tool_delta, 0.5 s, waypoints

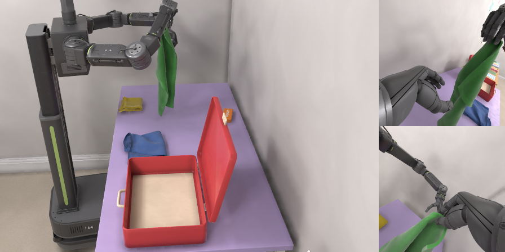R -127 569 1954, -5 95 32, -13 -33 94, 0, tips 12 34 105, 19 45 106, 2 41 107, -11 38 102, -23 40 92. L -122 705 2104, -28 54 -79, -94 3 35, 38, tips 12 -14 105, 18 -65 106, 3 -65 106, -10 -66 102, -23 -68 92. Base. Camera 1097, 0 51 86, 100 0 0

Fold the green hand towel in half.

R531509499494505487501t505534481i497481491m503488493r500500500l500500500 L532505517478489515499t500500500i500501500m500501500r500502500l500501500 B500500500
